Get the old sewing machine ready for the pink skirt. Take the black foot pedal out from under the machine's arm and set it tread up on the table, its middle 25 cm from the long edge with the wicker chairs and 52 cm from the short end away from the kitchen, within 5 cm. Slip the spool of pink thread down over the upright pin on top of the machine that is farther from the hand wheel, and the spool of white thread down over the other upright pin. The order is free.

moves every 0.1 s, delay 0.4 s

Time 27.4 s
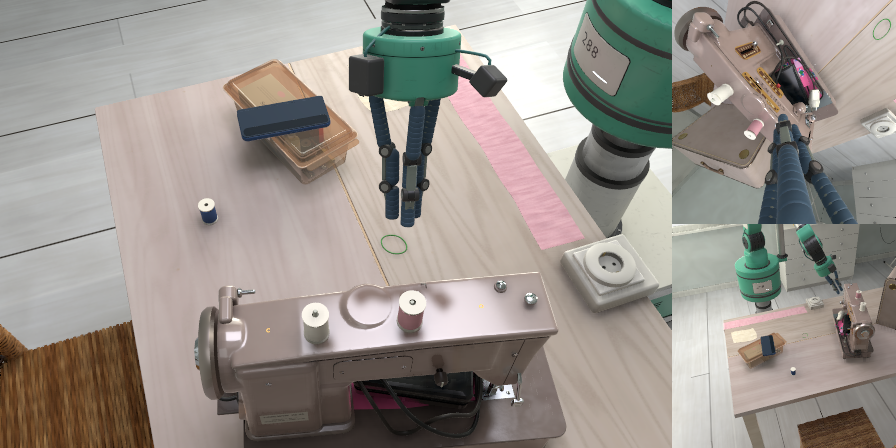C554 R518656365499584446489554584014e600517467

R502542495481507499496
R502541495482506499500
R502538496483506499495
R501532496485506499500
R501524497488505500500
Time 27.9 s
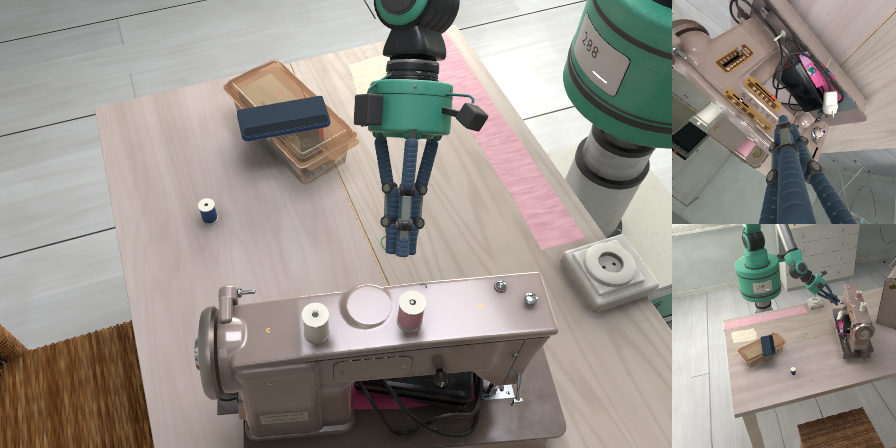C554 R518678365493563423501578563003e594535469

R501514498492503500500
R501509499495501500500
R501504499
hold
hold
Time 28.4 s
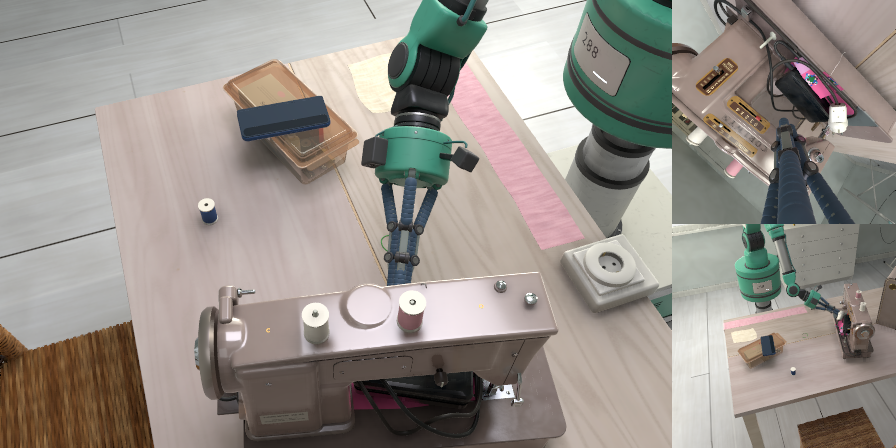C554 R519693364486544411507590544002e589554467

Re507503503
hold
hold
hold
R499504491
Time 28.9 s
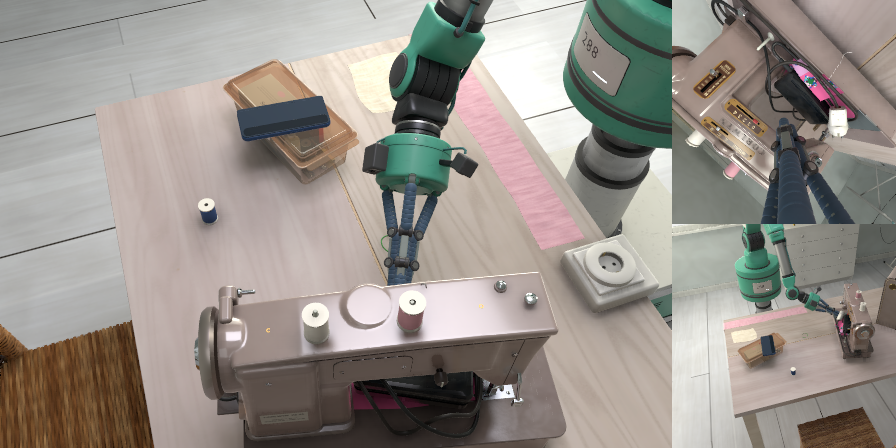C554 R519694363486542410506591542002e588556467

R497508482
R495513472
R495515467
R495516465
R495515467500500500500
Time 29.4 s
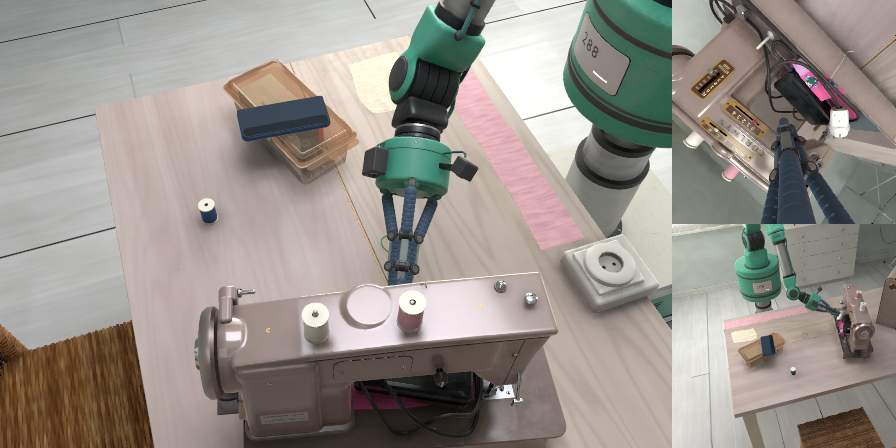C554 R518696360486542410507591542002e588558465

R496512473
R497511477
R497509479
R497509480
R498508484
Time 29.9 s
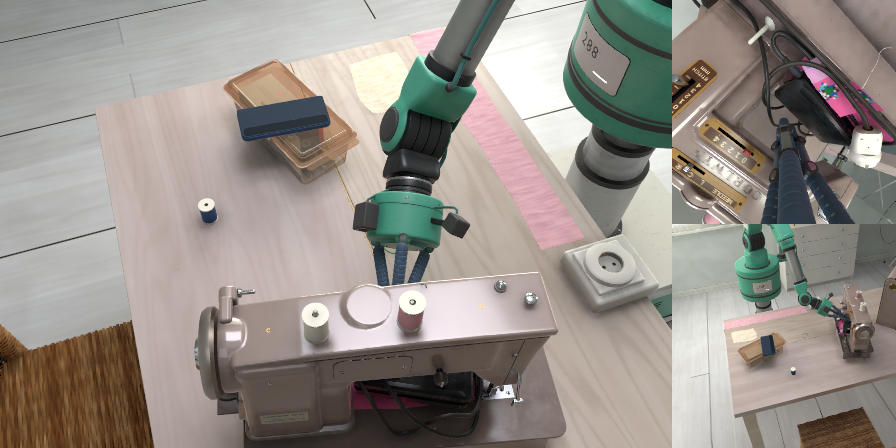C554 R515704343487543410507590542002e583568454

R499504489
R499502495
hold
R500499500
hold
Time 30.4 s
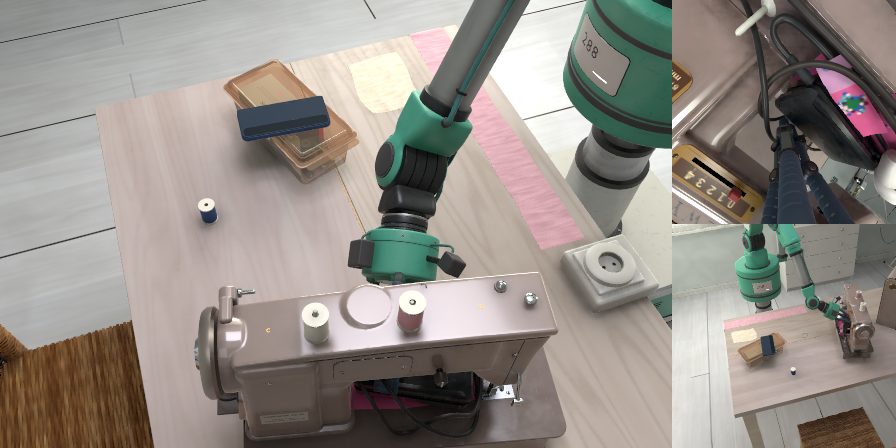C554 R514708334487543410507590542002e581573448

hold
R500502502
R499504504500501500500
R498503508500503500500
R497502513500505500500
R496501516500506500500
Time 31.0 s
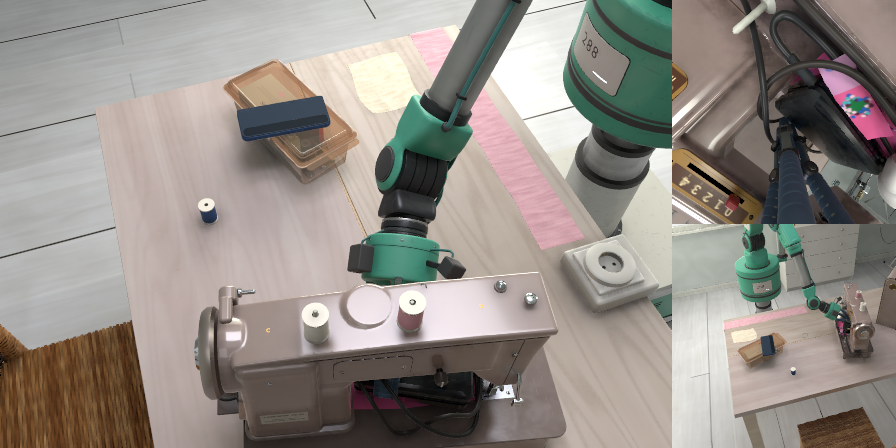C554 R514708333487542410507591542002e581574448

R495502517500507500500
R496502517501507500500
R496502516501506500500
R496501514500505500500
R498501511500504500500
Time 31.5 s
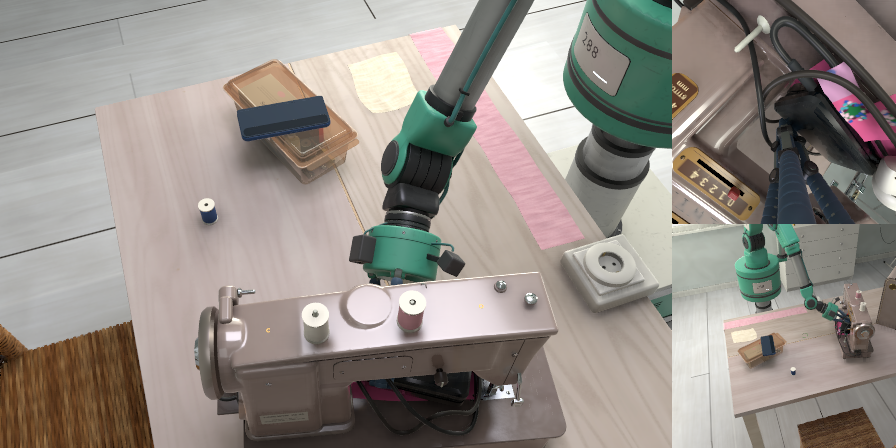C554 R512709338480542411509591541002e583573451

R499501506
R500502502501501500500
R500502501
hold
hold
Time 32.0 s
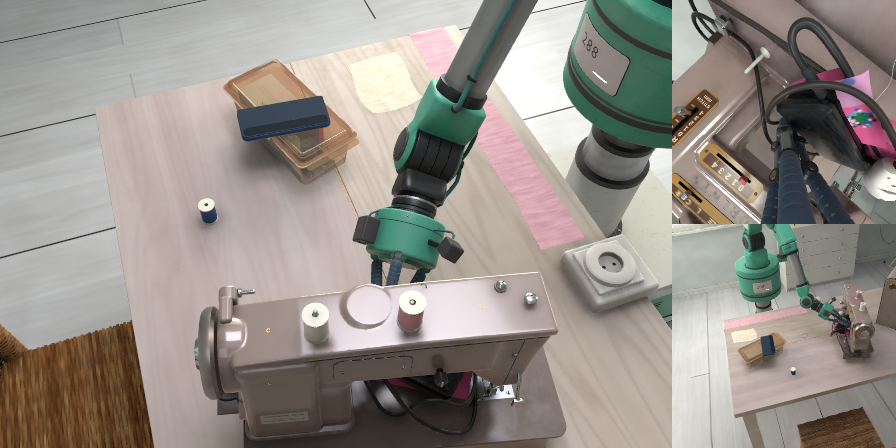C554 R510709345472542414513591540002e586572453

hold
hold
R502495505
R503489510
R506483518
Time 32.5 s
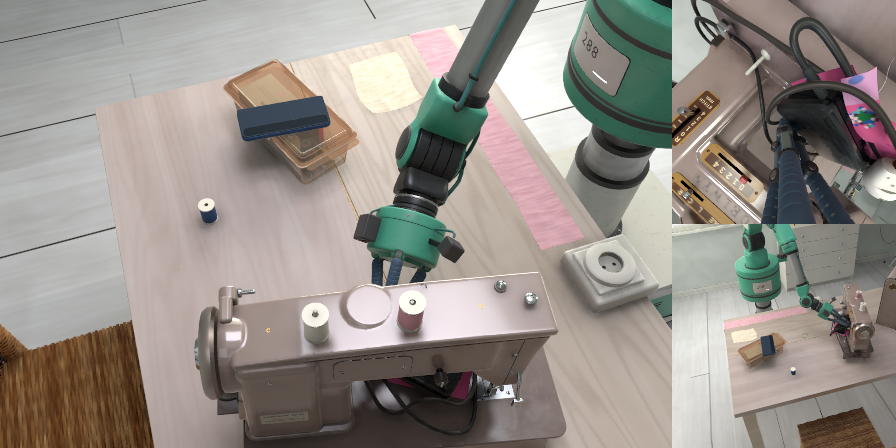C554 R510709345472542414513591540002e586572453

R507481524500499500510
R504483525500496500506
R498486521500492501513
R495492512501487501500
R496496507502483502516
R494499505502481502500
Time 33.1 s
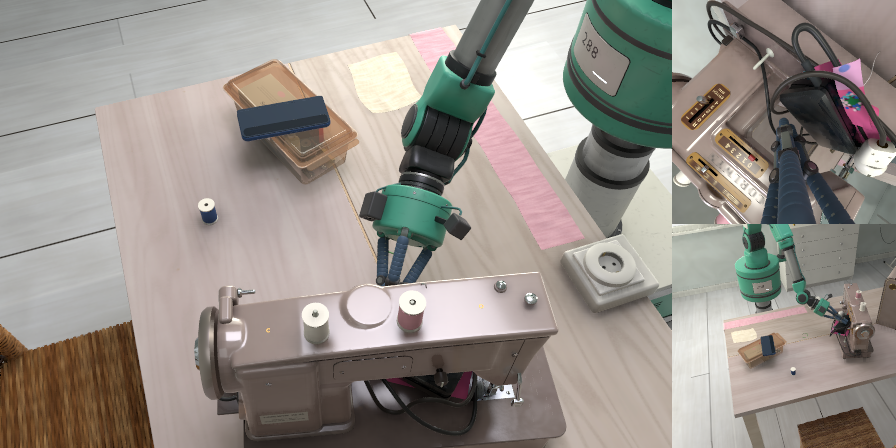C554 R513702354472542414513591540002e589564460

R494499505502480502530
R493498504501481502500
R493500504501481502512
R492500504502481502500
R491500504502481502510
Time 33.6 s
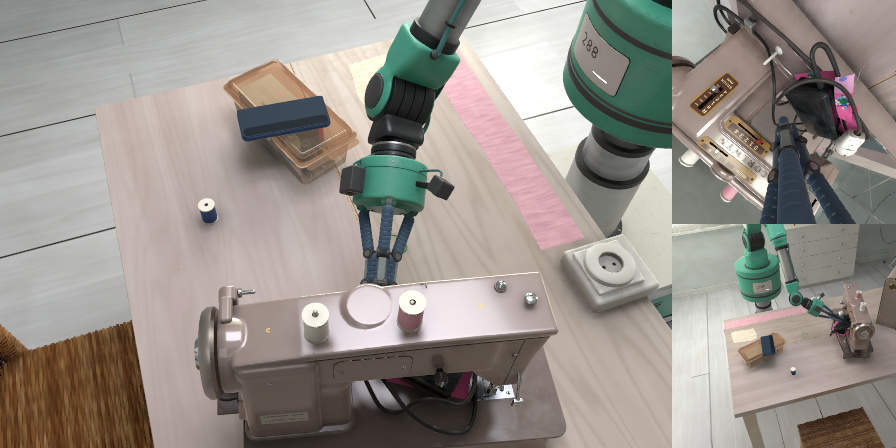C554 R511699359494544410498590544022e578563463

R492499504502481502500
R492500504502481502510
R491500504502481502500
R492500504502481502510
R492500504501482502500
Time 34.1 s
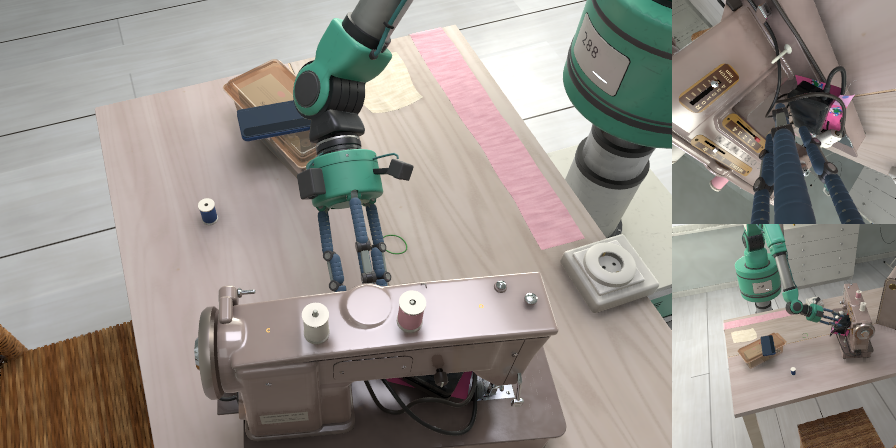C554 R507699362523547415480588543056e564569462

R492499505501482502510
R492500505502481502500
R491500504502482503508
R492500504502484502500
R493500504501485502503
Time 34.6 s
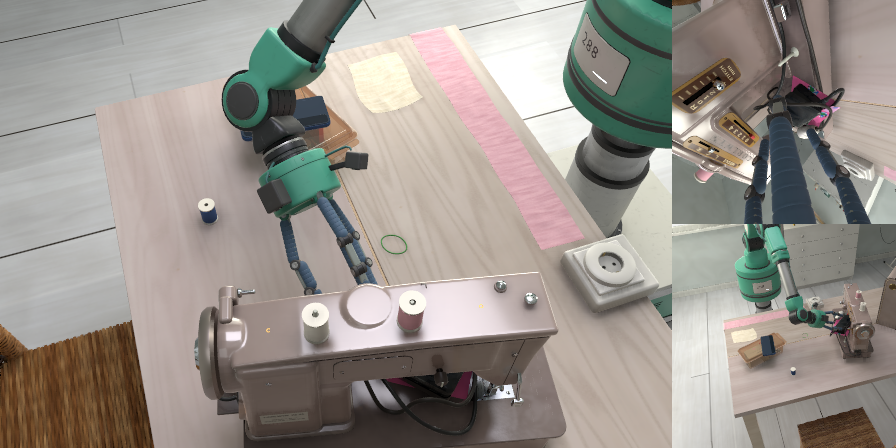C554 R503699364548551428463586535080e552578458

R495500504501488501500
R497500502501491501500
R498500501500495501500
hold
R500499501500499500500
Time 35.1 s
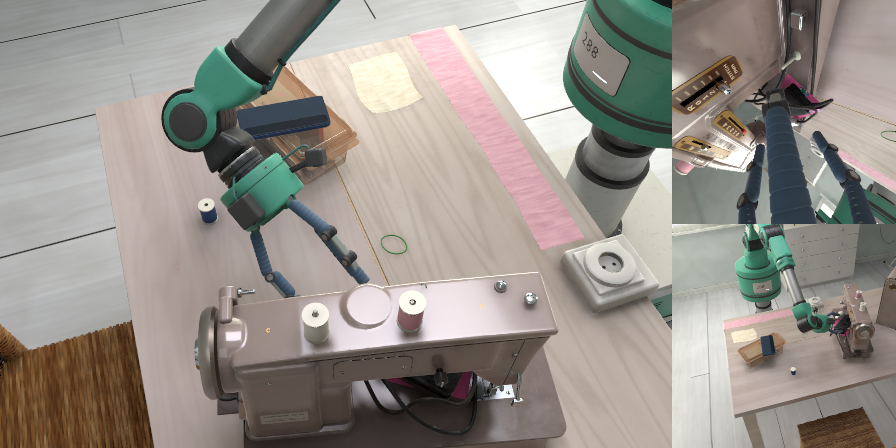C554 R498699367565555448450583524099e545588452

hold
hold
hold
hold
R507503495
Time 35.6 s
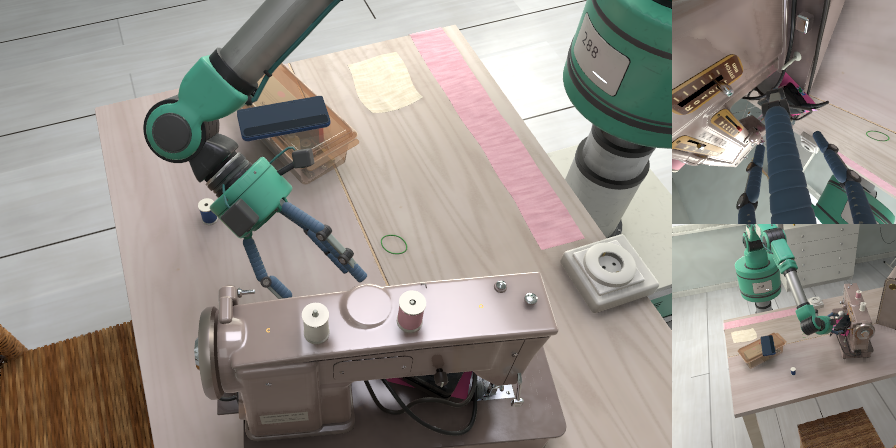C554 R498699367568556453447582521099e544590451

R516506491
R523509487500499500500
R525509485
R525511485500499500500
R525510486
R522510488
